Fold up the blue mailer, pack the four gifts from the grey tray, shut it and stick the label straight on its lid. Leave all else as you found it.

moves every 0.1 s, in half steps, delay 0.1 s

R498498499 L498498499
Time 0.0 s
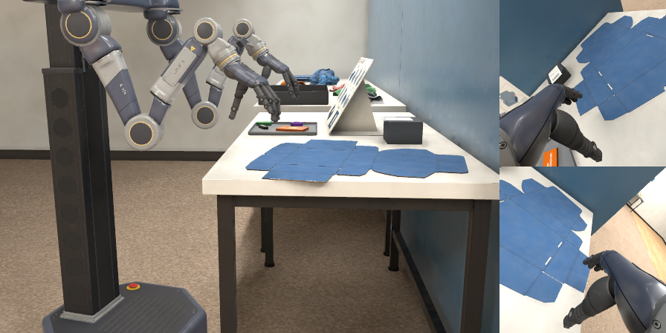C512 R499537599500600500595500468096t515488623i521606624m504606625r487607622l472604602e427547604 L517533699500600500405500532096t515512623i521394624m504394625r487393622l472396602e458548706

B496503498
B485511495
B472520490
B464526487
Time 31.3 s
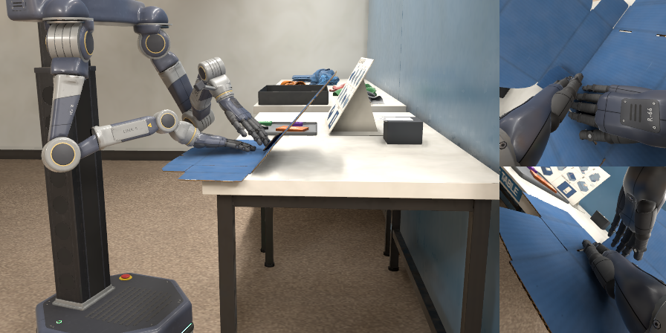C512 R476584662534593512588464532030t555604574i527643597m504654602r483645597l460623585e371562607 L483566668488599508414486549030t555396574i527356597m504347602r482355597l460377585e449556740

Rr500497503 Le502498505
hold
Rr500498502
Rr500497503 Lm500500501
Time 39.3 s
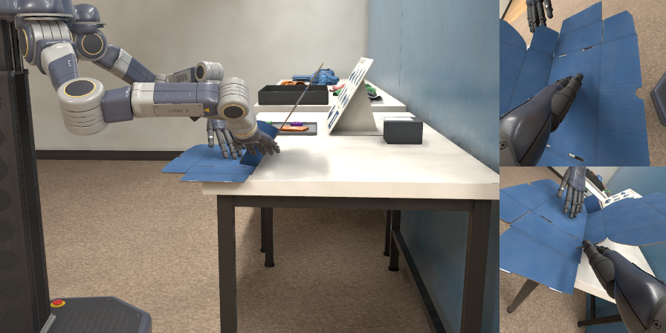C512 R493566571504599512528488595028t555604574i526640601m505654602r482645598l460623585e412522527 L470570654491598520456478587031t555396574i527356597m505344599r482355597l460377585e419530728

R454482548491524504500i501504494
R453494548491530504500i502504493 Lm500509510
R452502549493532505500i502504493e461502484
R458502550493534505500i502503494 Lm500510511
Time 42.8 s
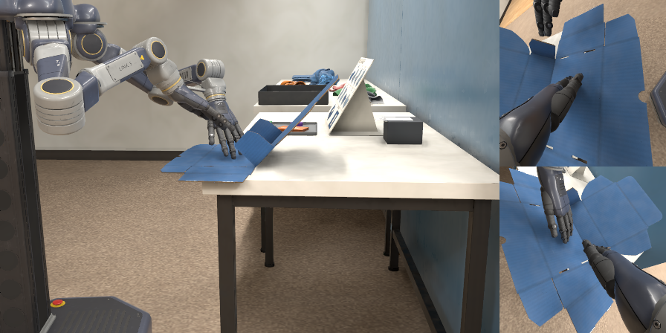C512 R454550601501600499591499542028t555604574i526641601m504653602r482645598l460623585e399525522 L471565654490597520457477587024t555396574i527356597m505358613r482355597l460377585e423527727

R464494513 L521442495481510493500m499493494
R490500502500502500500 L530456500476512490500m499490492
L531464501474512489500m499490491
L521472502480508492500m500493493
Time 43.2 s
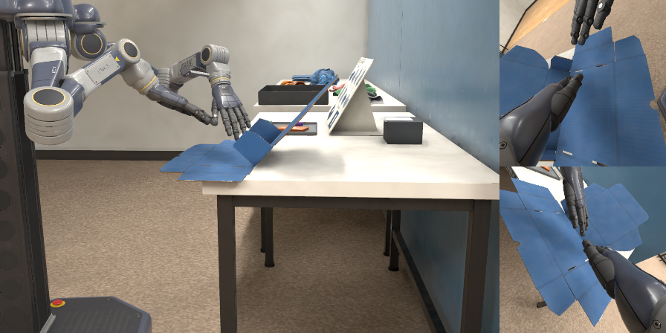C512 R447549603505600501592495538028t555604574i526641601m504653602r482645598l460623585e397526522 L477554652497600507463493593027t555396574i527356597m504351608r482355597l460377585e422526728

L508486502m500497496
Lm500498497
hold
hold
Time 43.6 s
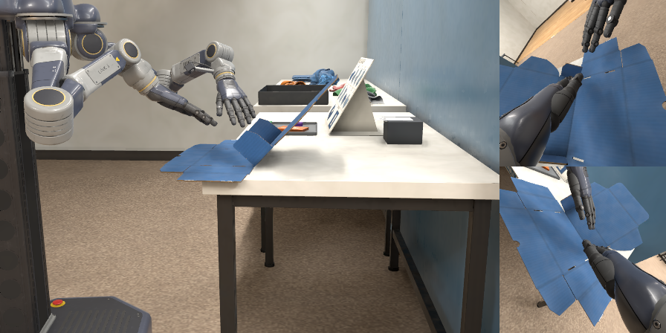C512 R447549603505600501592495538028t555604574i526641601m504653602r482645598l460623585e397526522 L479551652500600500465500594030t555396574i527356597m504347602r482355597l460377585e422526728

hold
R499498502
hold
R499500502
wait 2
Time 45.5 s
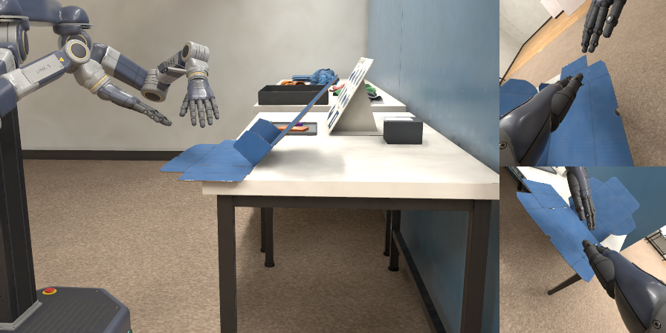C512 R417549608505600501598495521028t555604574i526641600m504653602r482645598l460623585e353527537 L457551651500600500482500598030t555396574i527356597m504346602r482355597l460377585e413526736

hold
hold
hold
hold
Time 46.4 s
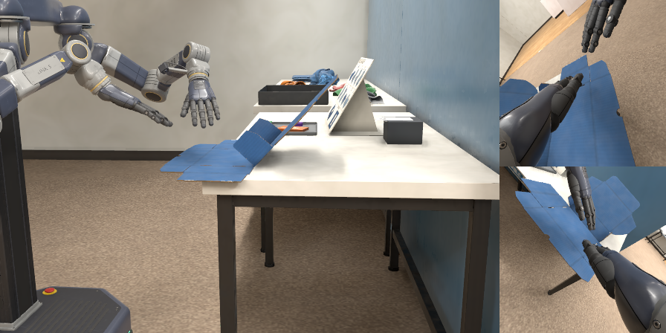C512 R417549608505600501598495521028t555604574i526641600m504653602r482645598l460623585e353527537 L457551651500600500482500598030t556396574i527356597m504346602r482355597l460377585e413526736

Lt517559537i496525521m500528519r503514513l503504505
Lt486584546i495531522m500536519r504529521l507510511
Lt447588534m500529512r504525516l509512512
Lt447562516i498515507m500519506l508514511
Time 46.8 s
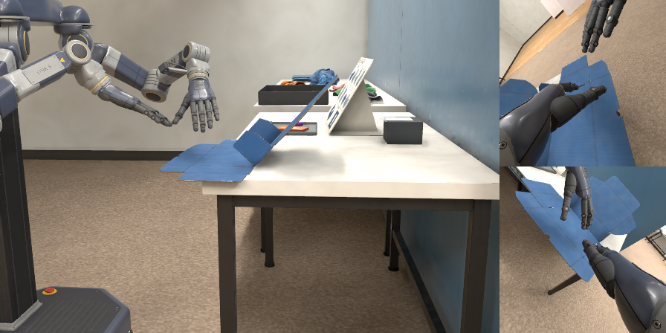C512 R417549608505600501598495521028t555604574i526641600m504653602r482645598l460623585e353527537 L457551651500600500482500598067t567463617i522385620m504378622r485375614l465383592e413526736

Lt462532501m500511502r502513505l505509507
Lt485514497l503506504
Lt492506498
hold
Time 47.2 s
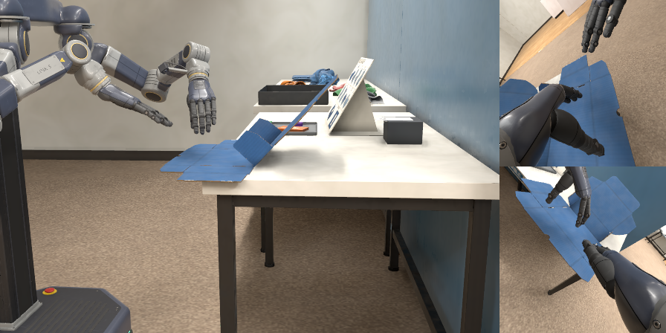C512 R417549608505600501598495521029t555604574i526641600m504653602r482645598l460623585e353527537 L457551651500600500482500598096t518510624i521394624m504393625r488392621l471395602e413526736

hold
Ri500500499 Ll500501501
hold
Ll500500501
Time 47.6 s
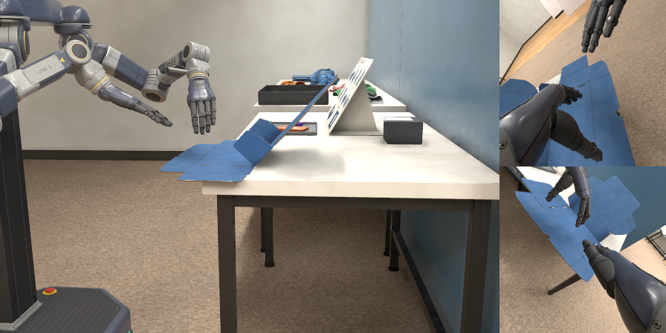C512 R417549608505600501598495521028t555604574i526639602m504653602r482645598l460623585e353527537 L457551651500600500482500598096t515512623i521394624m504393625r488393622l472396602e413526736

R495504509i501504495 L508502497
R484520535501496498500 L541518485500496500500
R473538560501494498500 L576534472500492500500
R467546573500494496500 L590542466500492500500
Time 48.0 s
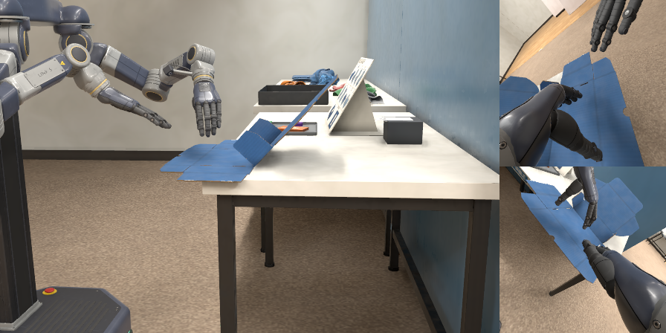C512 R414554615506600502597494523028t555604574i527640601m504653602r482645598l460623585e356531540 L465555647500600500479500598096t515512623i521394624m504393625r488393622l472397603e416525730

R468548574500492496500i500503496 L590542466498492499500
R472556567 L577544470499492497500
R480568555501496498500e514526525 L559546477499494497500e518486448
R491578543 L535550489499496497500
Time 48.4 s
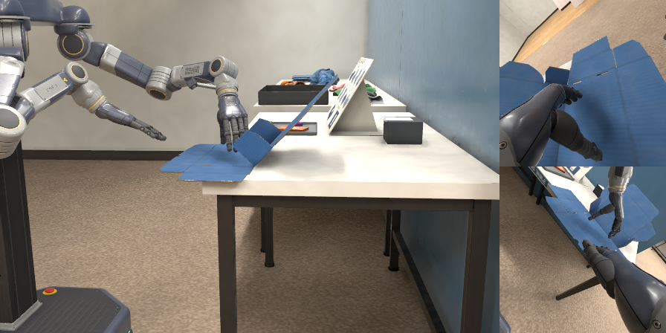C512 R409566629508600502596492527028t555604574i526640601m504653602r482645598l460623585e361538547 L482565641499600500474500597096t515512623i521394624m504393625r488393622l472397603e421522718

R499586531 L513546498
R503590524 L500528500
R503582520
R503548511 Lm499501502
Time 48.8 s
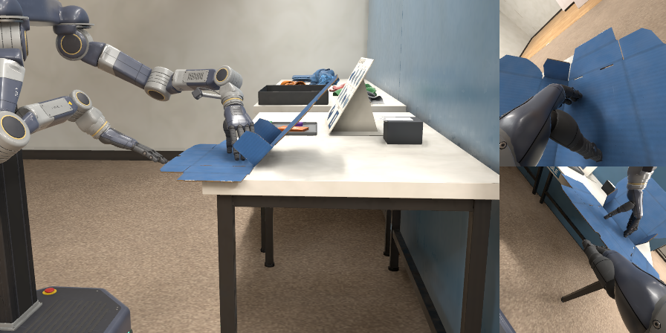C512 R409585635508600502596491528028t555604574i526640601m504653602r482645598l460623585e359542550 L484569640501600498473502596096t515513623i521394624m505393624r488393622l472397603e421524716

R503514504
hold
L495520504505500503500m499500502
hold
Lt499498500
R502500496 Lm498500502
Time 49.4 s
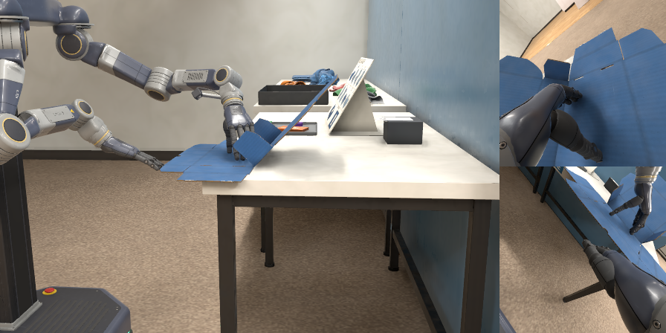C512 R409587636508600502596491528028t555604574i526640601m504653602r482645598l460623585e359543550 L484569640502600497473503596096t515513623i521394624m505394625r488393622l472397603e421524716

R504500497
hold
hold
hold
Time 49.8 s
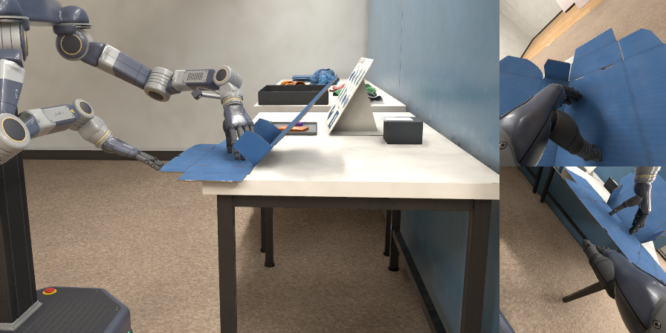C512 R410587635508600502596491528028t555604574i526640601m504653602r482645598l460623585e359542550 L484569640502600497474503596096t515512622i521394624m504393626r488393622l472397603e421524716

Lt500498500
hold
Lt500497500m498501501
Lt500496501
Lt500495501
hold
Lt500495501
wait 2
Lm498502501
hold
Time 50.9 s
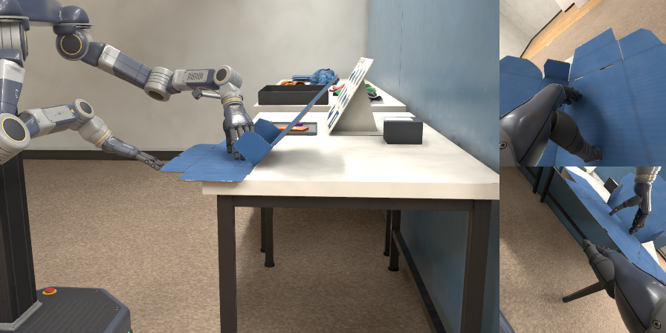C512 R410587635508600502596491528028t555604574i526641601m504653602r482645598l460623585e359542550 L484569640501600498474503596096t515511622i521394624m504393625r488393622l472397603e421524716

hold
hold
hold
Lt501497501
Lm498503502
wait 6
Lm498502501
hold
hold
R526500498500498500500
R549496496
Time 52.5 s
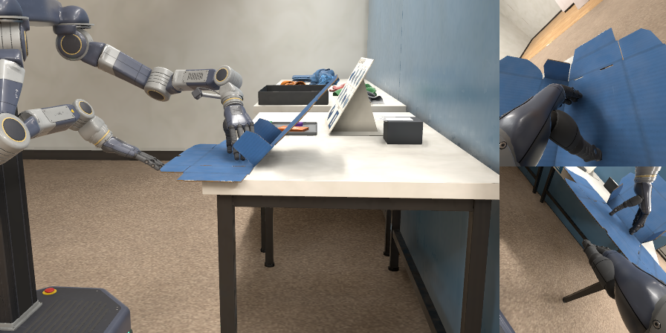C512 R412587635508600502596491528028t555604574i526641600m504653602r482645598l460623585e360542550 L484569640501600498474503596096t515511622i521394624m504393625r488393622l472397603e421524716

R547484497
R530468500
R514454498
R508448497
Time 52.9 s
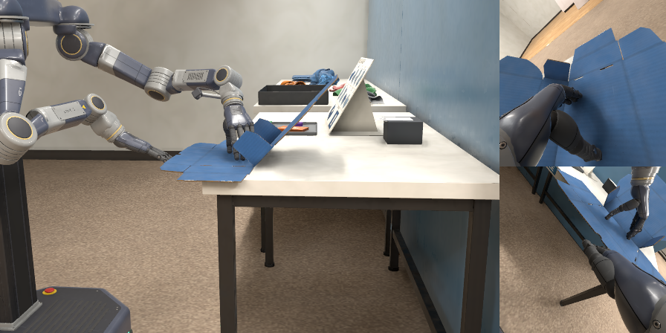C512 R418581635508600503595492529028t555604574i526641600m504653602r483643600l460622586e364542552 L484569640501600498474503597096t515511622i521394624m504393625r488393622l472397603e421524716

R513446498
R519446499l500501499
R527448496e531488505 Lm499503502
R535452493497500501500r499503497e540482505
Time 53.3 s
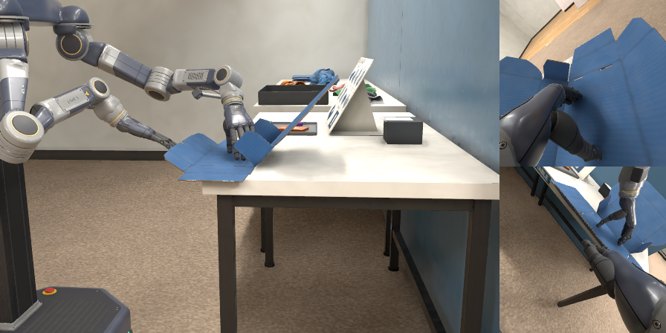C512 R422570634507600503596492529028t555604574i526641600m504653602r483643600l460622587e369541553 L484569640501600498474502596096t515511623i521394624m503393625r488393622l472397603e421524716

R542456493496500507500m500501499r499503496e554476510 L498522504
R549460492494500515500r499503496l500501499
R554466492493500519500r499504494l500501499 Lm501504501
R557474491494500520500m500503496r499506492
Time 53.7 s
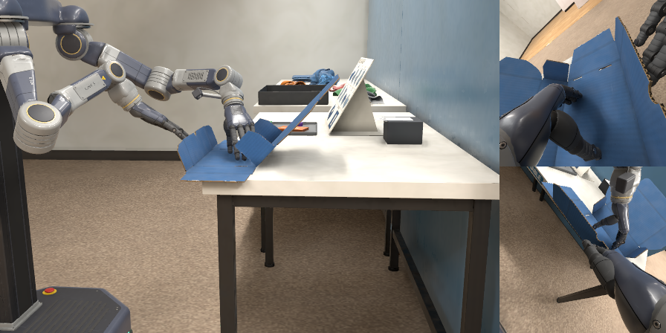C512 R431562633496600499596504529027t555604574i526641600m505651605r483640603l460623585e382535556 L485569640502600498473503596096t515510623i521394624m502392625r488393622l472397603e421524716

R557486491494500520500m499504495l500499500
R555498490493502521500m499505495r499507491 Lm502505501
R551508493493502521500m499505495r499506491
R547514493494502520500m498505494r500504495 Lm502505502
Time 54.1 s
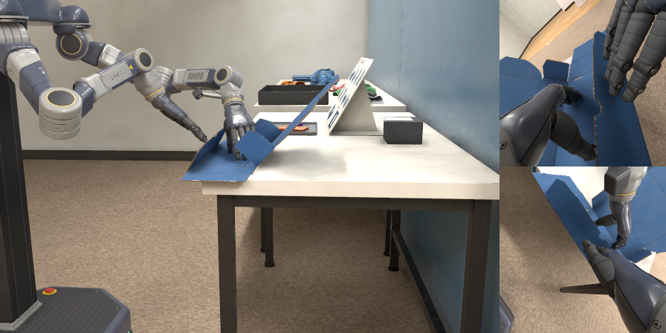C512 R442560631481598494594520529028t555604574i526641600m506652604r482645598l460622585e392528560 L485569640502600498473502596096t515510623i521394624m503392625r488393622l472397603e421523716

R530512495496502512500m498502498r500502498 Lm502506502
R513510496497502505500m497504494r500501498
Rm496506492 Lt503498500m503507502
Rm496507491r500499500
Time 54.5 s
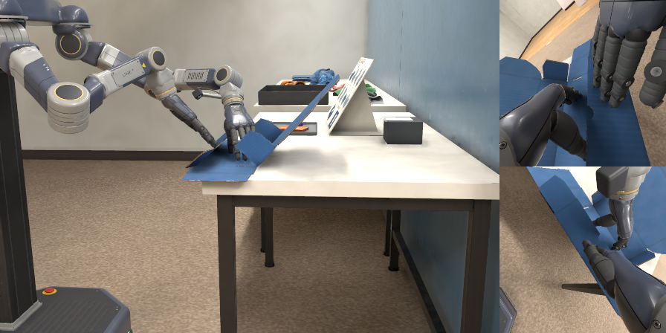C512 R445560631478597494593522529027t555604574i526641600m507650605r482646596l460622585e394527561 L485569640502600498473502596096t514510623i521394624m502392625r488393622l472397603e421523715

Rm495507491r500499501 Lm504507502
Rm495508490r500499502 Lm504508502
Rm495508490 Lt504498501
Ri500500499m494507491
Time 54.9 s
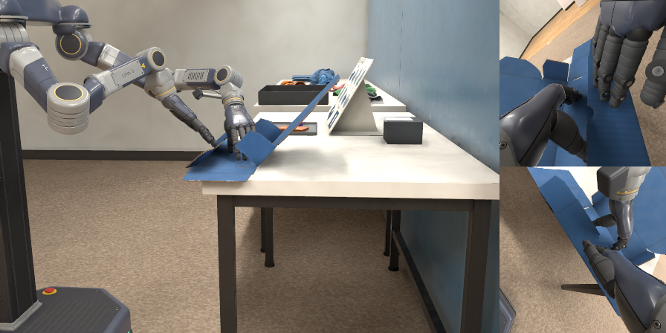C512 R445560631479598494593522529027t555604574i526641600m506650605r482645597l460622585e394527561 L485569640502600498473502596096t515510622i521394624m503392625r488393622l472397603e421523716

Rm494508490 Lm504509502
hold
Ri500504495m494508491
Rm494508490 Lm504509502
hold
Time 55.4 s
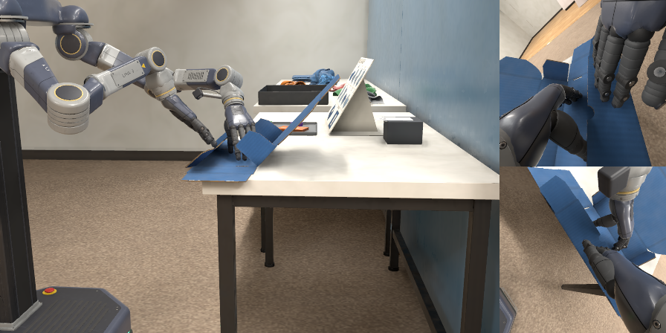C512 R444560631479597494593522529027t555604574i526640601m505651604r482645598l460622585e394527561 L485569640502600498473502596096t515510623i521394624m504393625r488393622l472397603e421523715

Rm493509488 Lm504510502
Ri501503496m493510487
Lt504498500
Rm493511487 Lm502510502
R508512493
Rm493510486 Lm502510503
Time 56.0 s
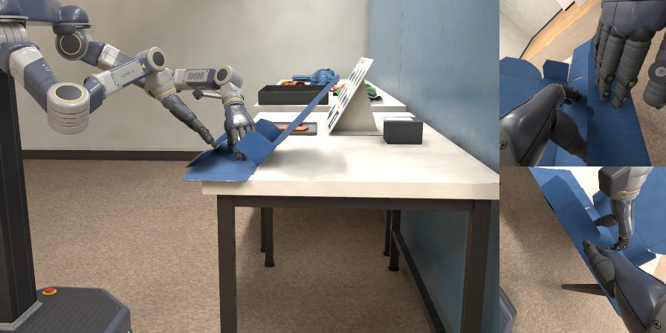C512 R444560631478597493593523530028t555604574i527640601m505652604r482645598l460622585e394527561 L485569640502600498473502596096t515510622i521394624m505393625r488393622l472397603e421523715

Rm493509488 Lt505498501m502510503
R500508496499504502500m493506491e500494496
R476500499502504492500m493505492
R454498501505504482500m495505491 Lm501509502
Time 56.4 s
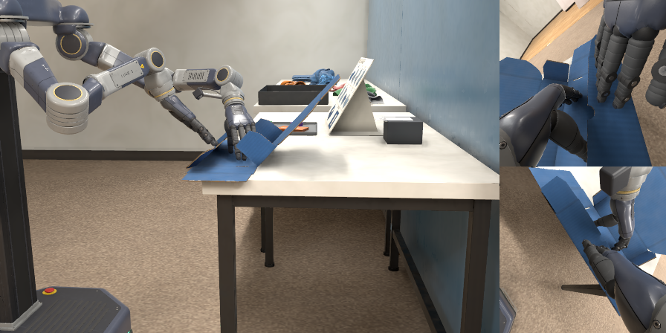C512 R443560631482598495594519529031t555604574i527640601m500659595r482645598l460622585e392528559 L485569640502600497473503596096t516510622i521394624m505394626r488393622l472397603e421523716

R439504504505502478500
R434516506505502478500i500503496m498501498
R435530509508502477500m499499502e431542482 Lm500508501
R440528507507500479500m499498504
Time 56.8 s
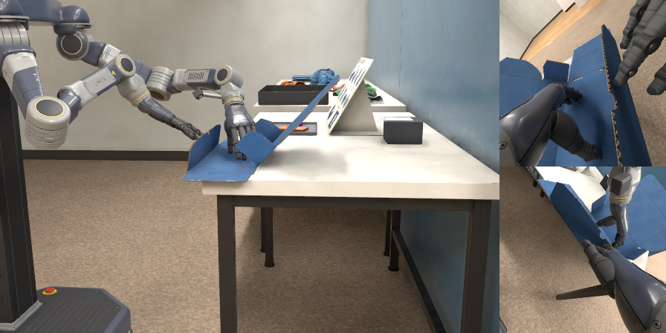C512 R430563633501600500596500528032t555604574i526640601m498661591r482645598l460622585e379536555 L485569640502600497473503596096t516510623i521394624m505394626r488393622l472397603e421524716

R447510497506500485500m505494509
R457480482503502490500m506494509
R470448462501504494500m505495507 Lt503498501
R485434442500510496500
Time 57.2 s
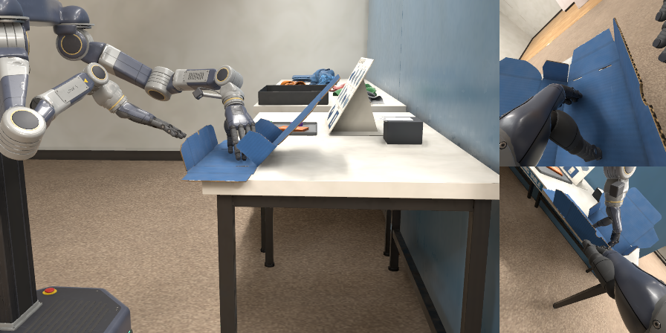C512 R421559629510599503596489527029t555604574i526640601m504655601r482645598l460622585e368538550 L485569640502600498473503596096t516510623i521394624m504394625r488393622l472397603e421524716

R505444426501520489500
R518458417501528485500e443488470
R524466415502530483500e439490475 Lm500507502
R521474434501526485500e454494485 Lt503498500
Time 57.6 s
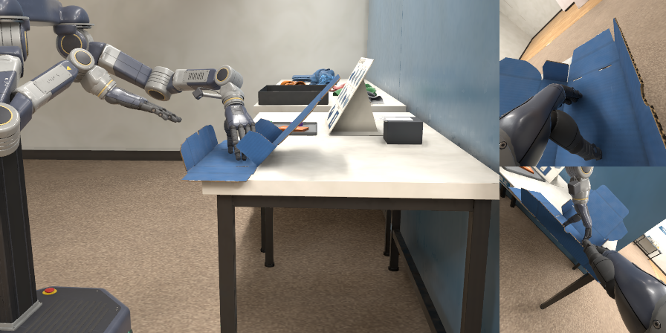C512 R425549611521598501597479509029t555604574i526641601m504654602r482645598l460622585e356536543 L485569640502600498473503596096t516510623i521394624m504394625r488393622l472397603e421524716

R509488469
Lt502497500
R502500501500500500500 Lt503498500m501507502
L493522505t502498500
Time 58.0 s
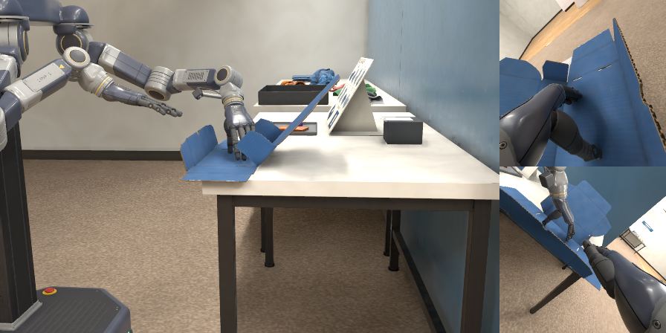C512 R426547607524597501597476503029t555604574i526641601m504654602r482645598l460622585e353535543 L485569640502600498473503596096t516510622i521394624m504393625r488393622l472397603e421524716

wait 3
R499502502
R498502504
hold
Lt501498501
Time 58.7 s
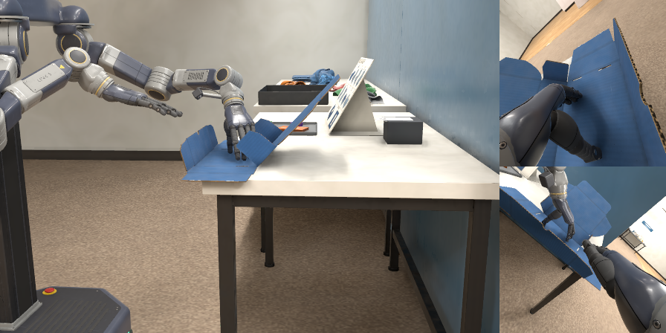C512 R426547607524597501597476503029t555604574i526641601m504654602r482645598l460622585e353535543 L485569640502600498473503596096t516510622i521394624m504393625r488393622l472397603e421524716

R500500500
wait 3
Lm502507502
Rt509494504i500499501m500498502
Rt522470519i498488511m500490509r501496504l501500501 Lt501498500
Rt516440537i496477518m500476518r503485513l503497505
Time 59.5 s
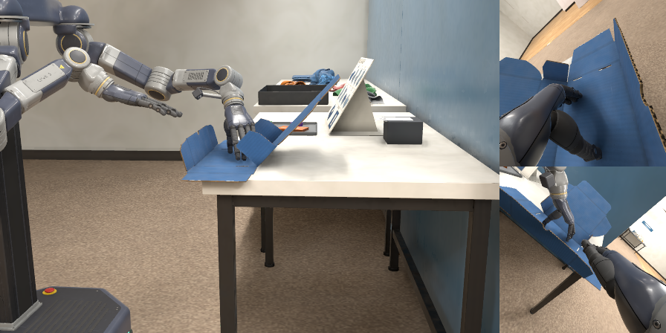C512 R426547607524597501597476503032t565597579i526637605m504651605r482644599l460623585e353535543 L485569640502600498473503596096t516510623i521394624m504394625r488393622l472397603e421524716

Rt485416545i496475517m500462520r504476517l507489512
Rt447412533i497478512m500465514r504470518l509487513
Rt444437515m500476506r502478511l508486512
Rt466466500r501485506l505492506
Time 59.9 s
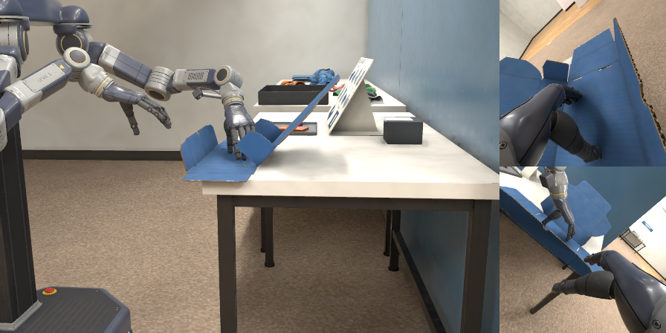C512 R426547607524597501597476503093t532501626i522608624m504610625r487613619l469610598e353535543 L485569640502600498473503596096t516510622i521394624m504394625r488393622l472397603e421524716

Rt489486497l503495504
Rt493495498
Lt500498500
Rt495500500
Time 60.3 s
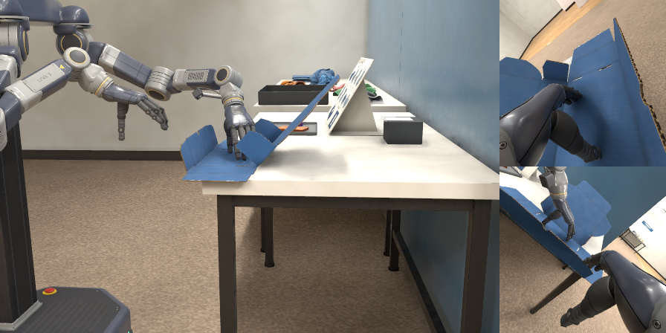C512 R426547607524597501597476503096t517488623i521606624m504607625r487607621l472604603e353535543 L485569640502600498473503596096t516510622i521394624m504394625r488393622l472397603e421524716

hold
Lm501507501
hold
hold
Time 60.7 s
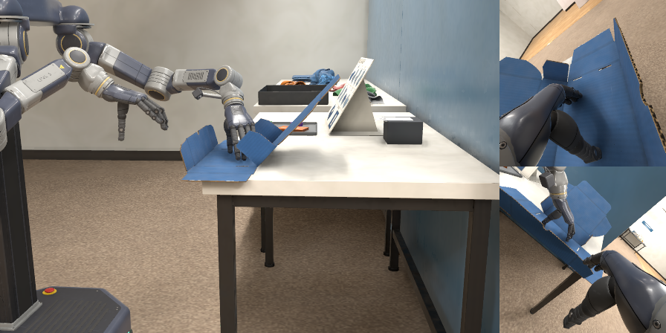C512 R426547607524597501597476503096t515488623i521606624m504607625r487607621l472604603e353535543 L485569640502600498473503596096t516510622i521394624m504393625r488393622l472397603e421524716

hold
Lt500498501
hold
Lm501507502
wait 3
Lm502507502
Lm502507503
hold
hold
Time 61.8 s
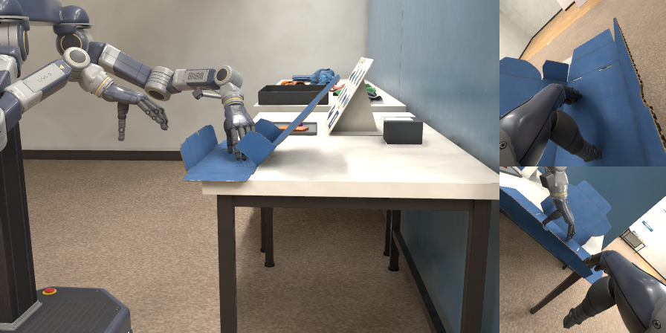C512 R426547607524597501597476503096t515488623i521606624m504607625r487607621l473604603e353535543 L485569640502600498473503596096t516510622i521394624m504394625r488393622l472397603e421524716

hold
hold
hold
hold
hold
hold
Lm501507501
Lt499498500
hold
hold
Lm501506502
hold
hold
hold
hold
Lm502507502
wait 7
Lt500498500
hold
hold
hold
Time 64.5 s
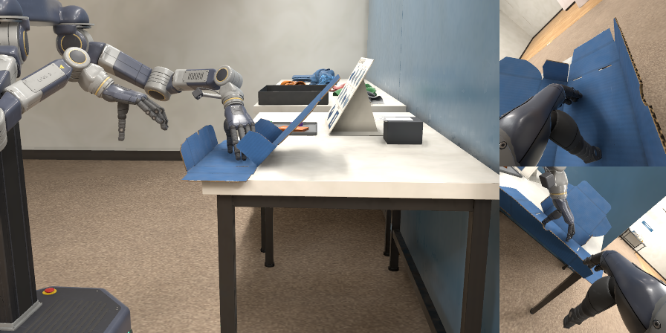C512 R426547607524597501597476503096t515488623i521606624m504607625r487607621l473604603e353535543 L485569640502600498473503596096t516510622i521394624m504393625r488393622l472397603e421524716

hold
hold
Lm501508502
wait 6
R507526490501498498500t500503501i500498501m500499500r500497500l499499501
R516550479500498496500t500510503i500494502m500497501r500494500l500497502
R520560474500498496500t500504501i500496501m500495500
R523558478500498496500t500505501i500494501m500495500r500495500l500497502
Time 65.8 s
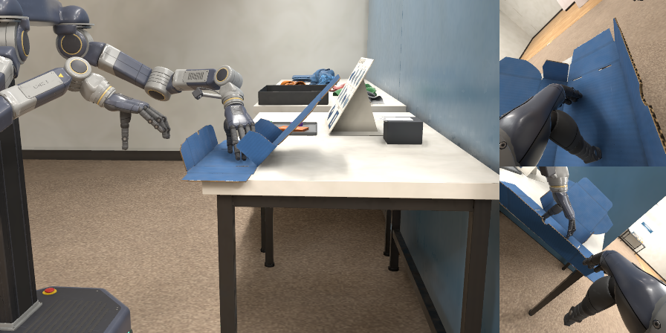C512 R429556604526596501596474504094t515494625i521602626m504604626r487602621l472601604e344536543 L485569640502600498473503596096t515510622i521394624m504393625r488393622l472397603e421524716

R528556481m500496500l500498501
R533548484t500503500i500496500m500495500r500496500l500497502e497500501
R542522484t500503500m500495500
R549496483i500497500m500495500r500496500l500497501 Lm501509502
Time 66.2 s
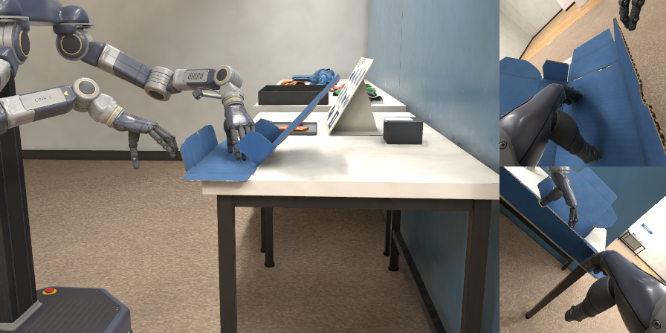C512 R436565600527596501596473504085t515497625i521596626m504598625r487597621l472597606e342536543 L485569640502600498473503596096t516510622i521394624m504393625r488393622l472397603e421524716

R552486487t500503500i500497500m500496500l500498501
R554484492t500504500i500498500m500499500r500495500l500498501
R556486500t500514501i500494501m500497500
R556490509t500517501i500492501m500497500r500495500l500497501e560490502
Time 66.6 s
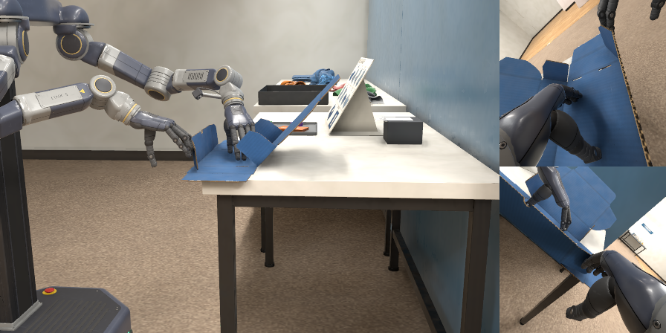C512 R448562598527596501596473504075t515503625i521593626m504593626r487592621l473594608e353535542 L485569640502600498473503596096t516510622i521394624m504393625r488393622l472397603e421524716

R549492523t501523499i499487500m500494499
R540492536t501518498i500490499m500494499r500496500l500496501
R527492548t501517496i500489498m500491499r500497500
R517492554t499488499i501503499m500496500r500495500l500496501
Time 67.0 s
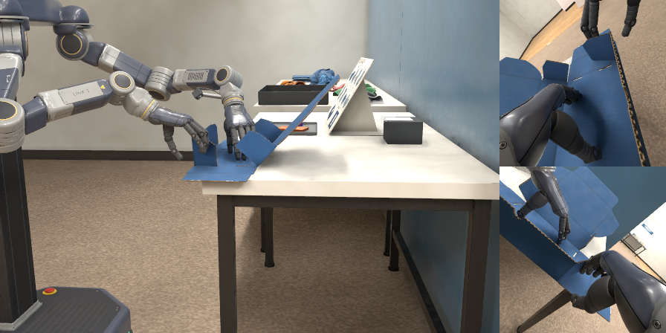C512 R457560605527596501596473504040t516527624i520578626m504585625r487588621l473589609e366534545 L485569640502600498473503596096t516510622i521394624m504394625r488393622l472397603e421524716

R507494551i501507500
R502496544t499486501i501507500m500498501r500494500l499496500
R499500533l499498500e525500513
R499502524t500503500i501497500m500497500r500496500l500498500
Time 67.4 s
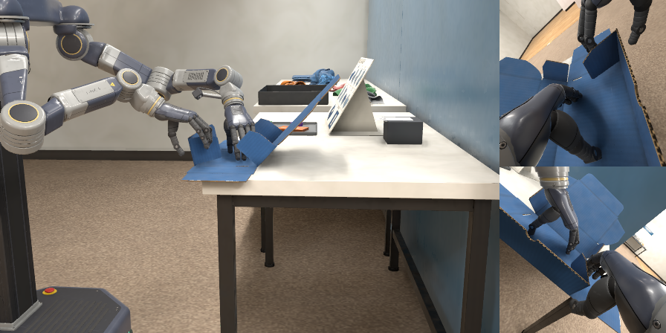C512 R458560614527596501596472504055t515513624i521583625m504581625r487582621l472585609e373536550 L485569640502600498473503596096t516510622i521394624m504394625r488393622l472397603e421524716

R497502519t500501500i500499500m499500500r500496500l501496500
R498500517t500507500i500496500m500499500r500495500l501494500 Lm502508502
R501500512t501515498i500493499m500497499
R501502507t501517497i500492499m500496499
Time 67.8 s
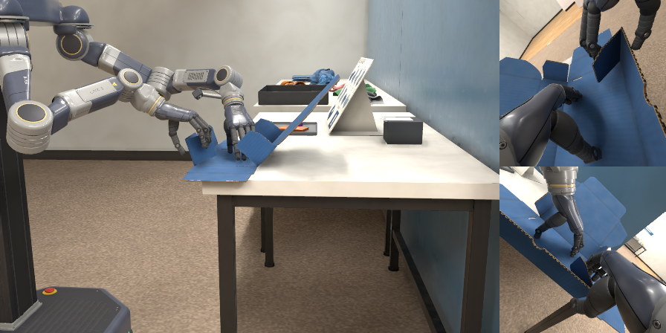C512 R458560618528596501596472504045t515520624i521579625m504580625r487577621l473579609e375536552 L485569640502600498473503596096t516510622i521394624m504394625r488393622l472397603e421524716

R500502504t501520496i500490499m500494499
R500502504t501512497
R502500505t501513496i500492499
R502500505t501505499i500496500
